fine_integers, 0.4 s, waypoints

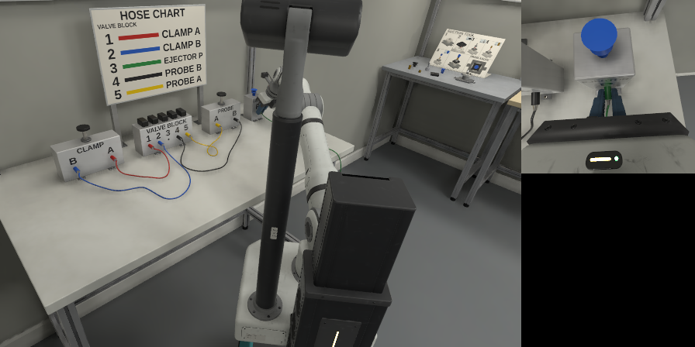R 846 245 909, 35 40 -85, 75 -66 0, 12. Base. Camera -629 168 1513, 84 3 -54, 8 -99 7
84626,24525,90903,-25683,-11691,-7365,1163,0,0,0

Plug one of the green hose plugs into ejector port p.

84449,24306,90841,-25598,-11645,-7602,50,-1,5,1
